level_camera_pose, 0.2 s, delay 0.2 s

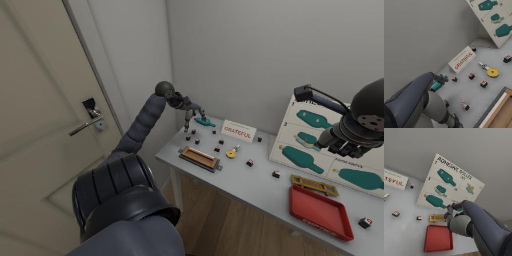R 335 279 228, 0 100 0, 80 0 60, 0, tips 33 78 94, 28 106 124, 5 40 64, -10 37 59, -22 38 54. L 16 390 515, 15 98 -9, -73 5 -68, 96, tips 15 12 123, 24 -105 124, 6 -106 125, -10 -40 66, -22 -39 60. Camera 1305, 0 63 78, 100 0 0
R584570307500600500580500560000t500500500i500500500m500500500r500500500l500500500 L504598379515598491427505432096t500500500i500500500m500500500r500500500l500500500

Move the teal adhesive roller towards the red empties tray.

Ri500504498 L516603399512599493433503426096
